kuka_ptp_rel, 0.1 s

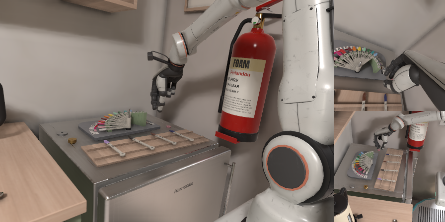R joints 12 9 106 -16 32 5, 667 -126 116, 1 1 -100, 94 -33 0, 12, tips 22 50 177, 33 83 178, 9 83 178, -14 57 94, -31 55 85. Torso joints 432. Base. Camera -49 430 321, 74 -63 -24, -62 -78 11

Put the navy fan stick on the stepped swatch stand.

PTP_REL {A1 -0.89, A2 -0.93, A3 1.53, A4 -7.14, A5 1.85, A6 10.37}
GRIP(11.8)
